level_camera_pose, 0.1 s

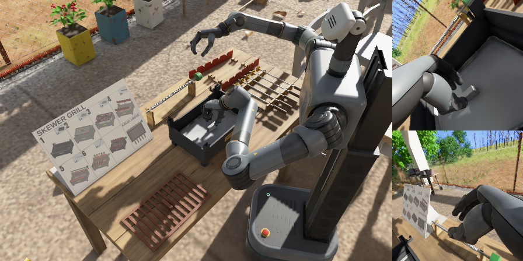R 5 871 1282, -39 63 -67, -91 -15 38, 24, tips 17 27 124, 25 67 125, 6 67 124, -14 68 121. L 63 1071 1054, -14 98 -13, 71 1 -71, 26, tips 17 -25 124, 25 -68 125, 6 -68 125, -13 -40 66. Base. Camera 1165, -1 73 68, 100 1 0
R501718570461563433409485538024t500500500i500500500m500500500r500500500 L516768513486598487571501429026t500500500i500500500m500500500r500500500 B500500500

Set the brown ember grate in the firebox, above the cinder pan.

L516760514487598487571500429026t500501500
